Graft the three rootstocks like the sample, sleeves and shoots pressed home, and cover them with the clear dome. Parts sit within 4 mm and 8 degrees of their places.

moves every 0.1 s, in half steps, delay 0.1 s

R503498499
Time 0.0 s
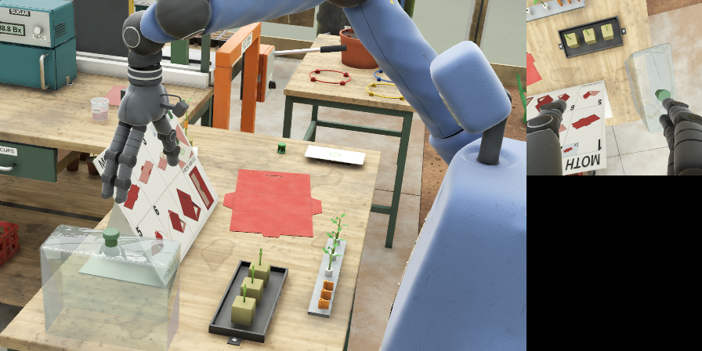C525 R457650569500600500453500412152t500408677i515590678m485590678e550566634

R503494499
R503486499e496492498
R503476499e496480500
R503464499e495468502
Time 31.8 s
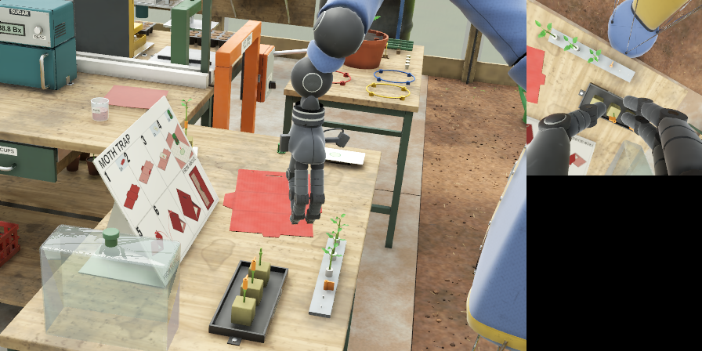C525 R533669578500600496515496401026t500475677i515524678m485523678e579535669

R538500504503568499500e506510523
R538498506501568498500e505508521
R539502506501568498500e503510520
R539512506501568498500e498516517
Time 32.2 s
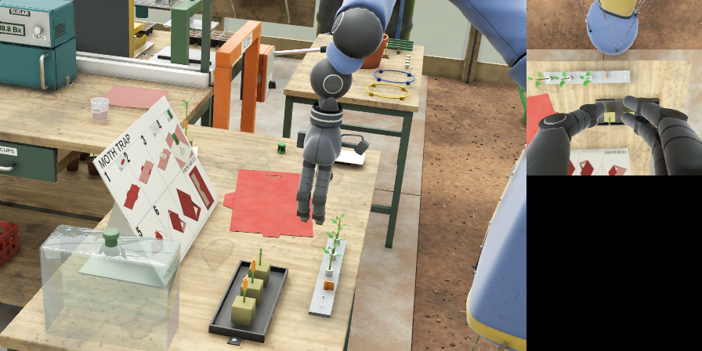C525 R541669580499600497467497406026t500475677i515524678m485523678e581536673

R538526506502566496500e489524512
R534544504502562496500e479534510
R532560503501558498500e471544508
R526570502501542498500
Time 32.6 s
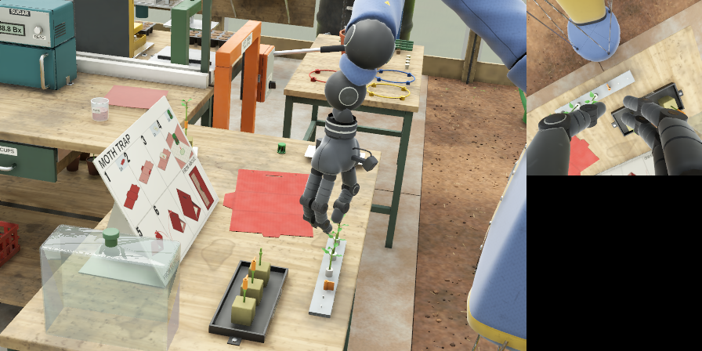C525 R548676581499600499428499431026t500475677i515524678m485523678e579540675

R515572501501526498500
R509576500501514498500
R504572497e462550492
R502562496
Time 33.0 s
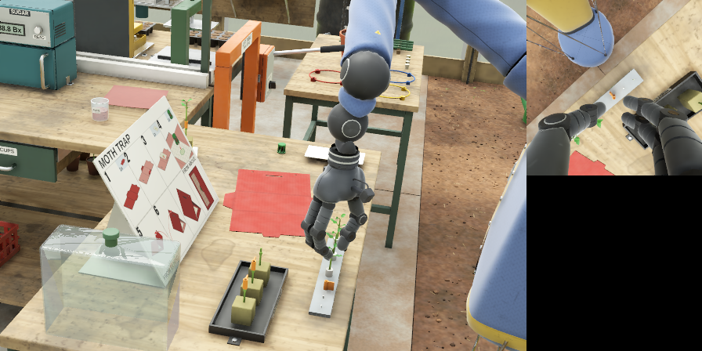C525 R551692582501600499417500445026t500475677i515524678m485523678e571551675

R502550496
R504532497
R501514498
hold
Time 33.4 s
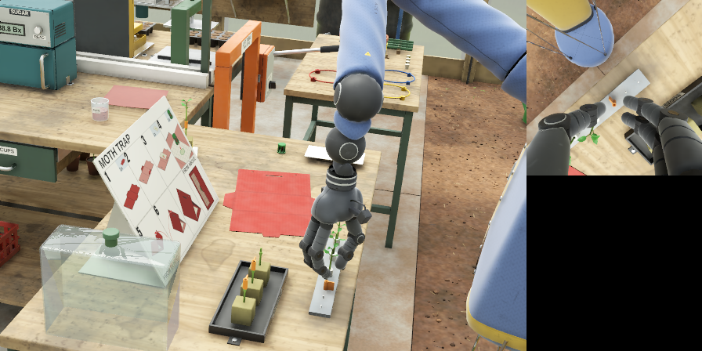C525 R551701582500600499417500444026t500475677i515524678m485523678e565559674

R501500498502500501500
hold
hold
R499502497
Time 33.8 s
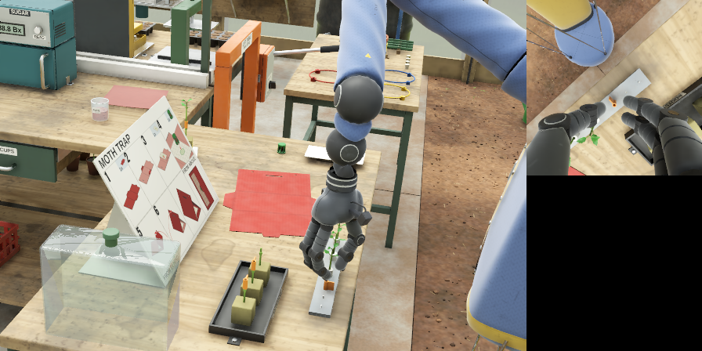C525 R551702582500600500417500444026t500475677i515524678m485523678e564559673

R501510498
R502520496
R502526496
R502526496
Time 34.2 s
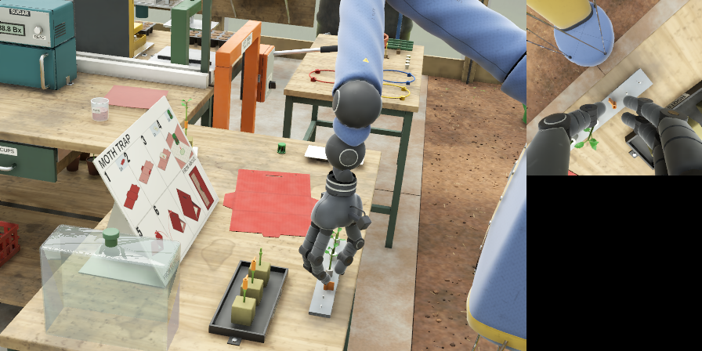C525 R551705582500600500417500444026t500475677i515524678m485523678e563561673

R502524496
R501522498e493516501
R501518498
R501512498
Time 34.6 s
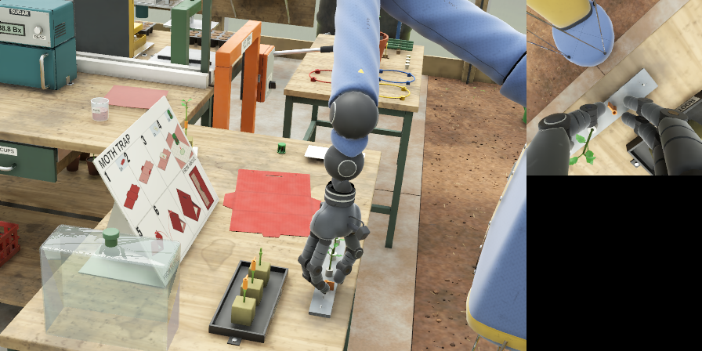C525 R551710582500600500417500444026t500475677i515524678m485523678e561565672

R500506496
R499502497
hold
Rt500505500i500497501m500495500
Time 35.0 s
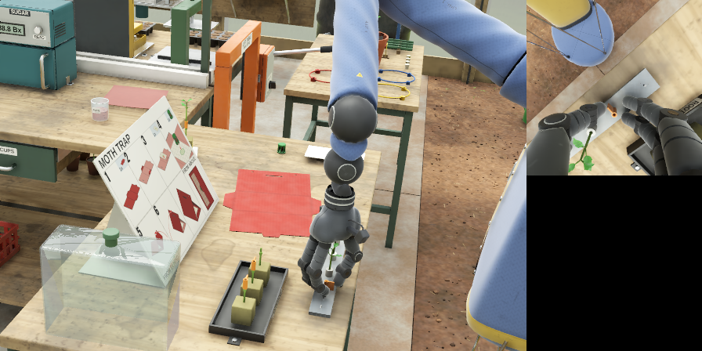C525 R551711582500600500417500444026t500475677i515523677m485523678e560567672

Rt500506500m500494500
Ri500496501
Rt500506500i500495500m500494500
Rt500506500i500495500m500494500
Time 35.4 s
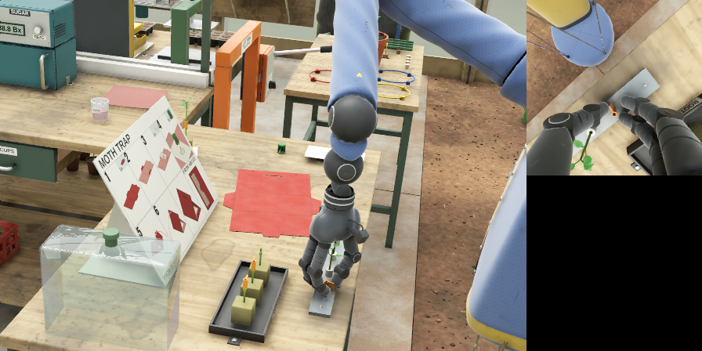C525 R551712582500600500417500444016t500480677i515519678m485518678e560567672

Rt500506500i500495500m500494500
Rt500506500i500495500m500494500
Rt500506500i500495500m500494500
Rt500503500i500495500m500499500
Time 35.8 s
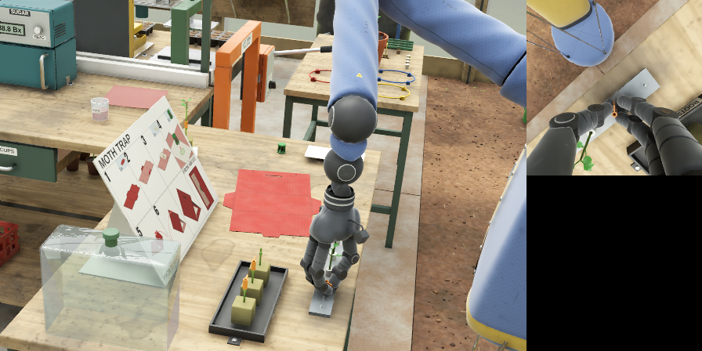C525 R551712582500600500417500444003t500487677i515513678m485512679e560567672

Rt500500499i500495500
Rt500504498i500499499m500496498
Rt500508497i500497498m500492497
Rt500511496i500495497m500490496
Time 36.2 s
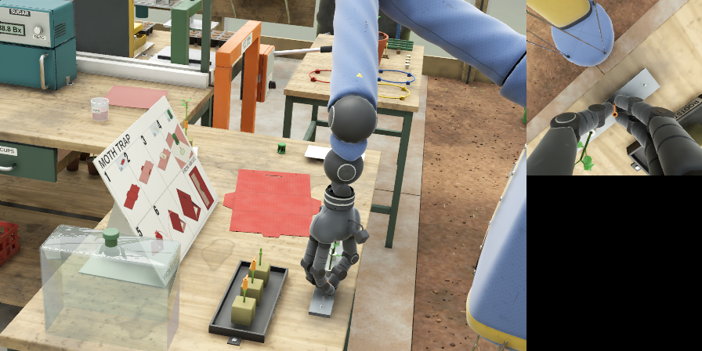C525 R551712582500600500417500444000t500488677i515510678m485512679e560567672

Rt500511496i500493497m500489496
hold
R502496496t500509496i500495498
R502492496
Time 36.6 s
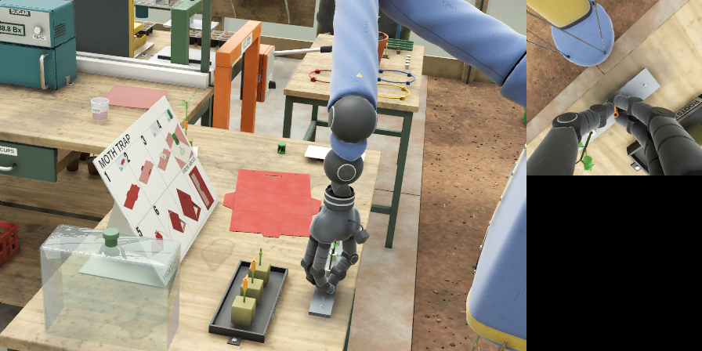C525 R551711582500600500417500444000t500490677i515509677m485512679e560567672

R502486496
R501478498
R501474498
R501476498
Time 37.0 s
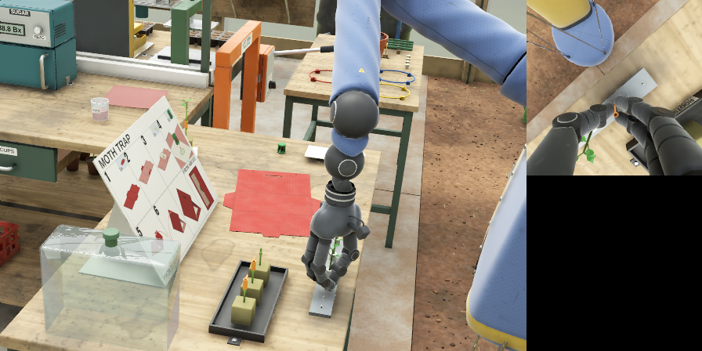C525 R551708582500600500417500444000t500490676i515509677m485512679e561565672

R502482496
R500490496
hold
R501498498
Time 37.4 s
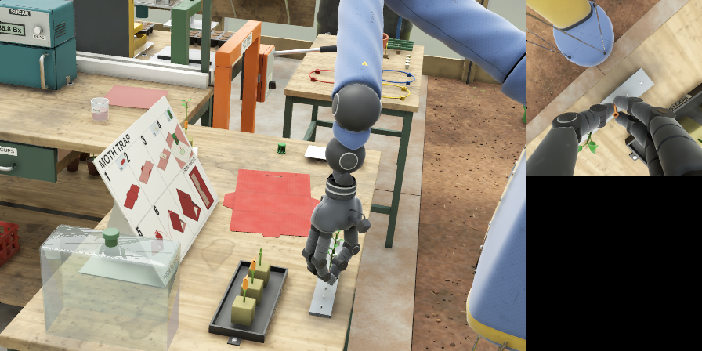C525 R551706582500600500417500444000t500490676i515509677m485512679e562563673

hold
hold
R501492498
R500480496500498500500m500488495
R495456493500492500500e519466503
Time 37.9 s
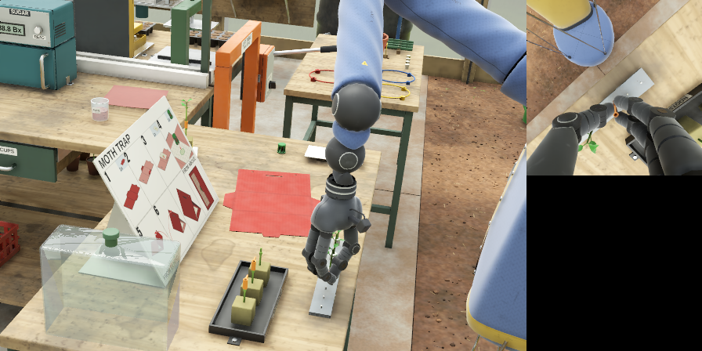C525 R551705582500600500417500444000t500490676i515509677m485512679e563562673

R490436488500484500500e528450498
R477422479499468502500e530444493
R467428472499454502500e522452487
R457446469499442502500e512464481
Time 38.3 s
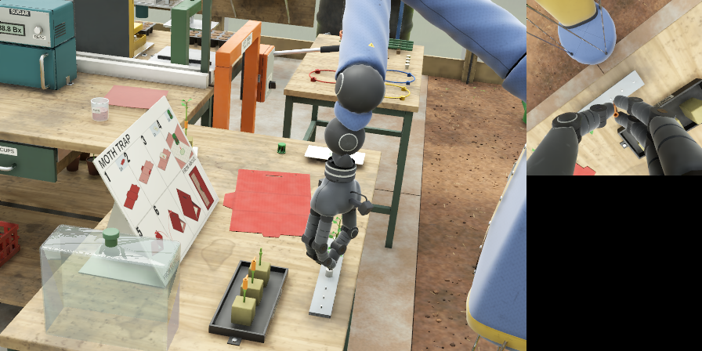C525 R549694580500600500424499434000t500490676i515509677m485512679e567553672

R455470470499436502500e500482478
R454488477499432502500e496492482
R457494483497430501500e496496487
R458498490497430501500e496498491
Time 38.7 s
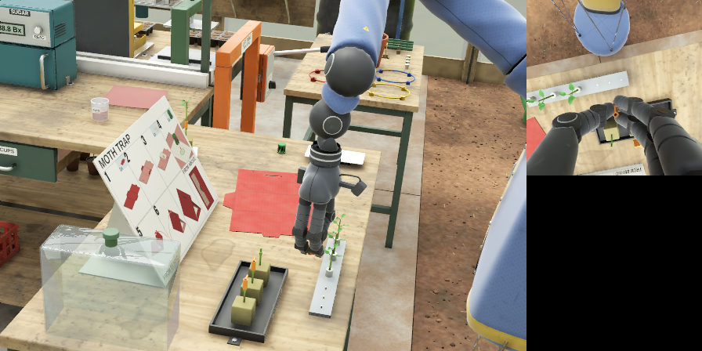C525 R539686574499600498460498408000t500490676i515509677m485512679e568547667

R458498494497432501500e497498492
R460500500497430501500e498498495
R462498505497430501500e502496496
R462496512497430501500e504492497
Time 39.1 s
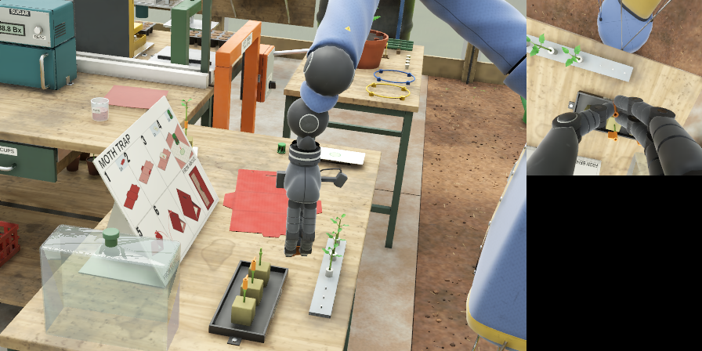C525 R529686574501600496516496401000t500490676i515509677m485512679e568546664

R464500518497432501500i500497499m500487495e504492497
R465502525499432502500e504492497
R467506530499432502500e504494497
R469510536500432500500e503494495
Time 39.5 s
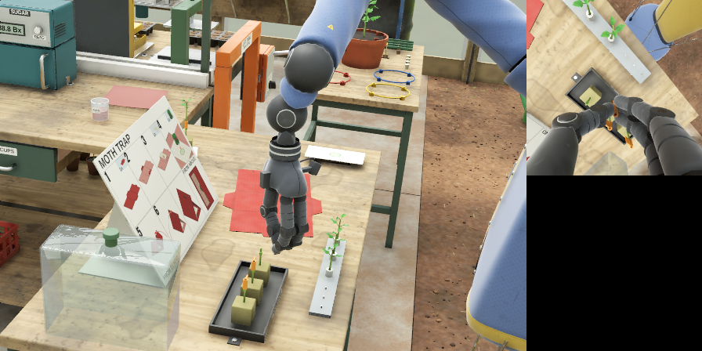C525 R523687578503600495556494418000t500490677i515509677m485511679e569544663

R469512538498434499500e501494494
R474510538500440500500
R479502537500450500500
R488498523500468500500
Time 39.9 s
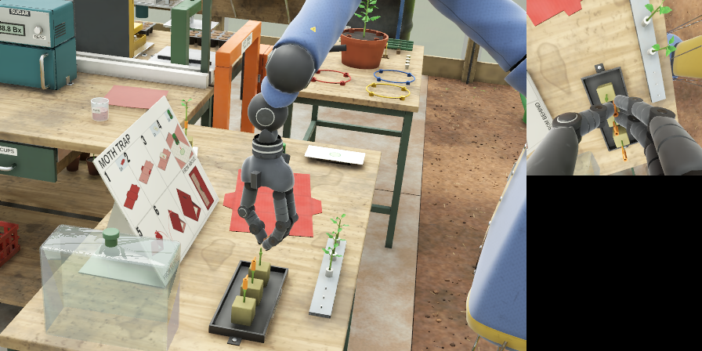C525 R516689586506600496587492452000t500490677i515509677m485511679e569542662

R494498512500484500500
R499500502502494501500
hold
hold
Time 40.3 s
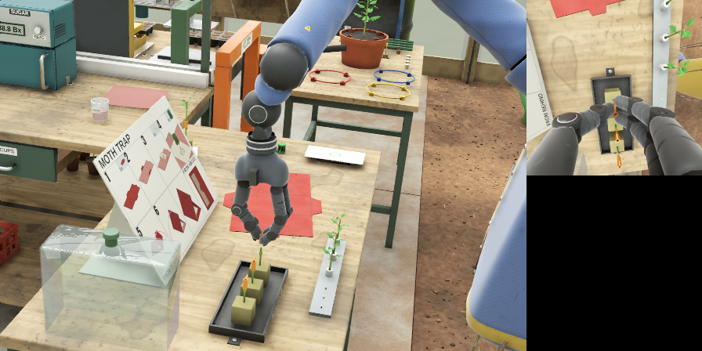C525 R514689590507600497594492466000t500490677i515509677m485511679e570541662

hold
hold
R501502498500496500500
R500506496499492502500
R500510496497492501500
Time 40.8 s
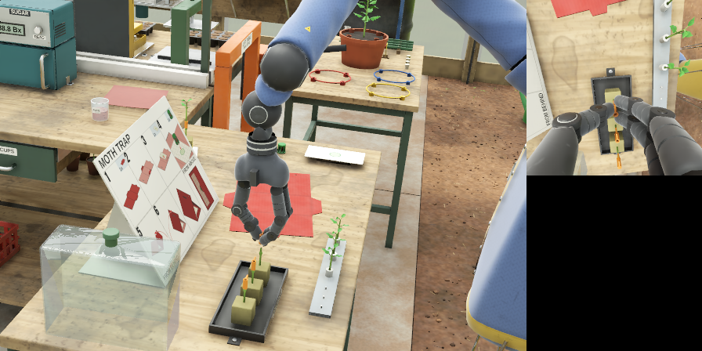C525 R514690590507600497594493467000t500490677i515509677m485511679e570541661

R500508496500494500500
R499506497
R500506496
R502506496
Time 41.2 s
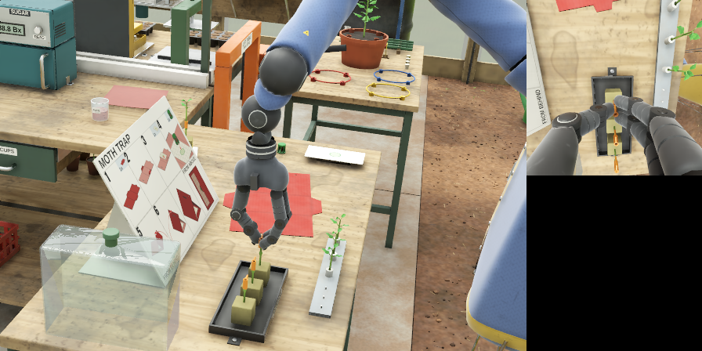C525 R514692589507600497596493472000t500490677i515509677m485511679e569542661

R501504498
R501504498
hold
Rt500506498i500499500m500489496
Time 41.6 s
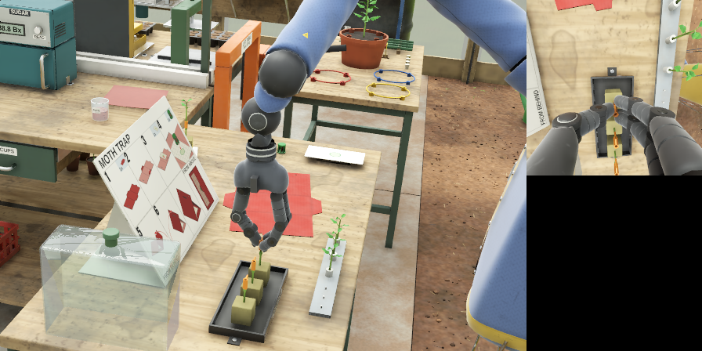C525 R514693589507600497596493472000t500490676i515509677m485511679e568543661

Rm500489495
hold
hold
R499500497
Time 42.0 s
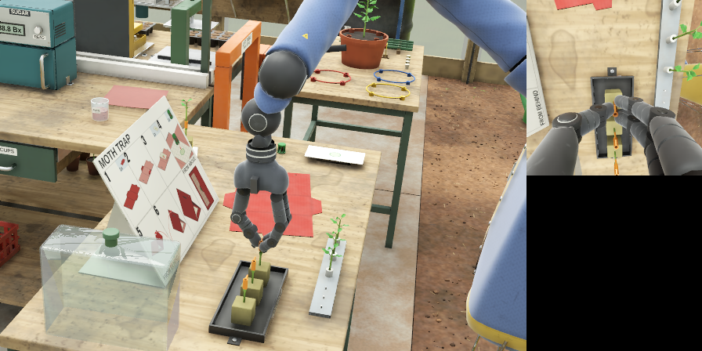C525 R514693589507600497596493472000t500490677i515509678m485511679e568543661

R499502497
R499506497
R501510498e494506499
R501508498t500508496i500497499m500488495e496506500
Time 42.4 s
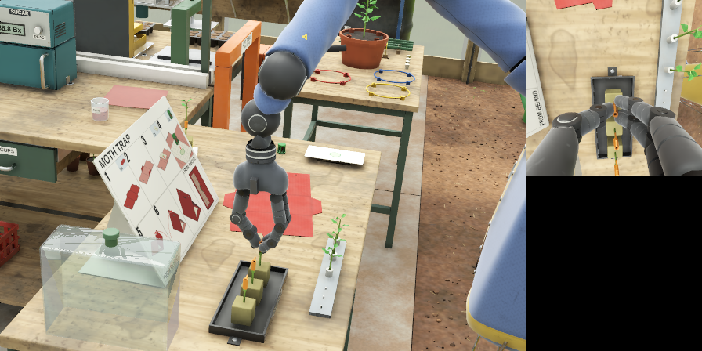C525 R514694589507600497596493472000t500490677i515509678m485511679e568544661

R501506498500500500500t500509496m500487495e496506500
Ri500496499
hold
hold
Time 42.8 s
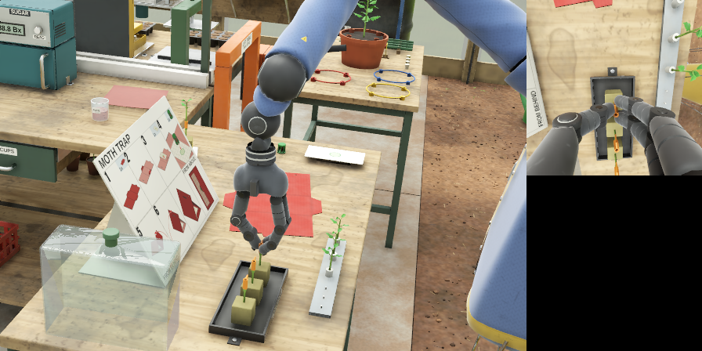C525 R514695589507600497596493472000t500491676i515509678m485512679e568544661

R501500498t500504498i500498499m500493497
R501498498t500501500i500501500m500499500
Rt500498500i500502500m500501500
R502498496t500497500i500503500m500502500
R502492496t500496500i500504500m500503500
R502480496t500491500i500508500m500507499
R501462498t500491500m500508499
R501450498m500504499
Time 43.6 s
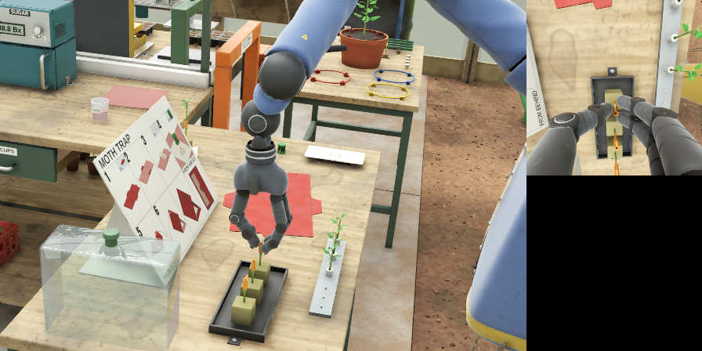C525 R514693589507600497596492472007t500486677i515514678m485516679e568543661

R502456496t500497500i500503500
R502472496
R499488497
hold
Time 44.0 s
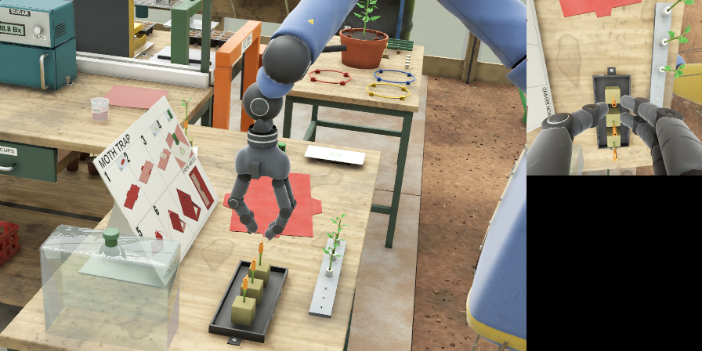C525 R514685589507600497596493472018t500479677i515519678m485520678e572538661

R501498498
hold
hold
hold
R502496496e499496497
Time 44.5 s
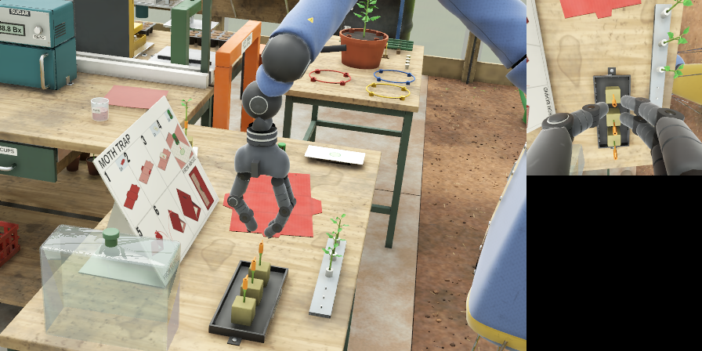C525 R514685589507600497596493472019t500479677i515520678m485520678e572538661

R502486496e499486497
R502472496e498476499
R499458497e499466502
R501448498e503458504
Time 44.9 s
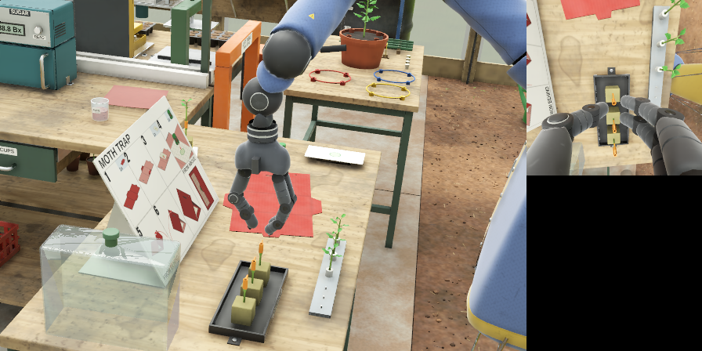C525 R514681589507600497596493472019t500479677i515520678m485520678e573532661

R501446498e503456504
R502452496e499460502
R500456496e497462501
R499458497e497464501
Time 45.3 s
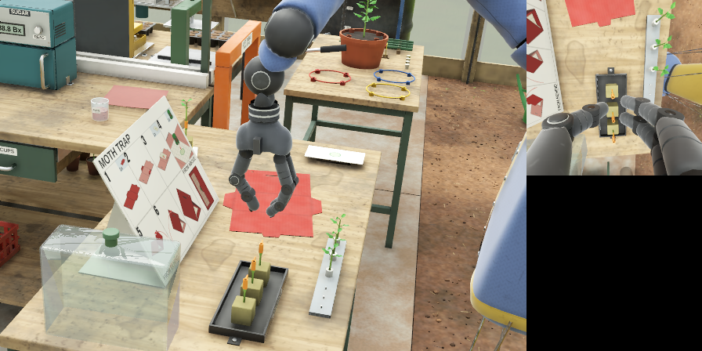C525 R514671589507600497596493472019t500479677i515520678m485520678e573525661

R499460497e497464501
R502460496e496464503
R502458496e496462503
R501456498e496460503
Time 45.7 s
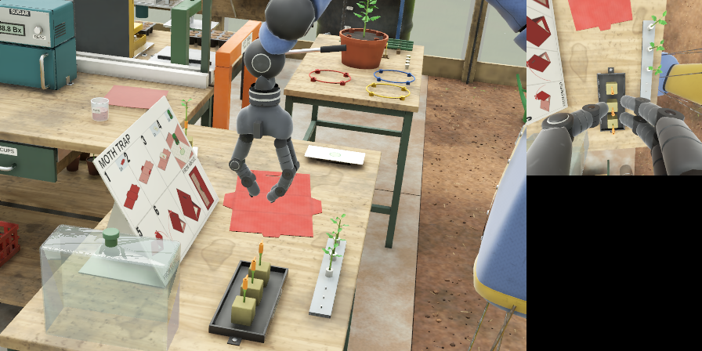C525 R514663589507600497596493472019t500479677i515520678m485520678e573517661

R501454498e497460501
R502454496e499460502
R502458496e497464501
R502468496e493468501
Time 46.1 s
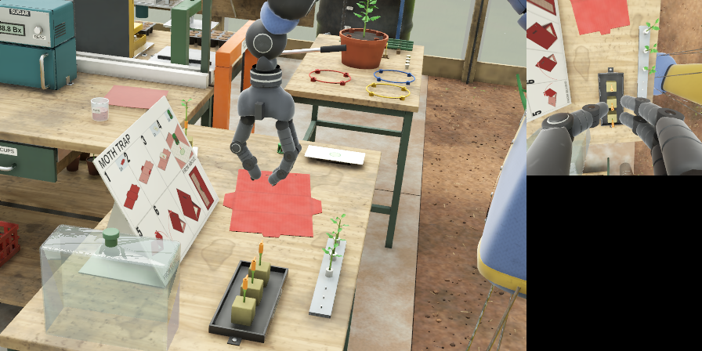C525 R514654589507600497596493472019t500479677i515520678m485520678e573508661

R499480497e491478500
hold
R502498496
hold
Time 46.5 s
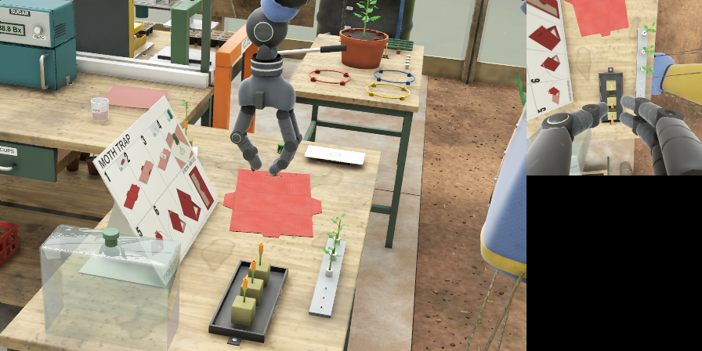C525 R514650589507600497596493472019t500479677i515520678m485520678e572502661

hold
hold
B501499504
B505496515
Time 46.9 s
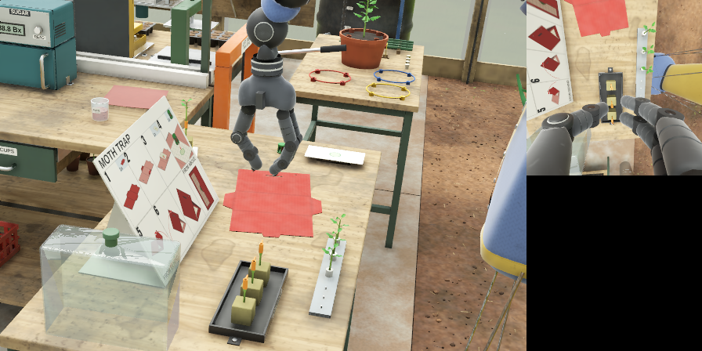C525 R514650589507600497596493472019t500479677i515520678m485520678e573502661

B510492530
B516488546
B521485558
B524482568
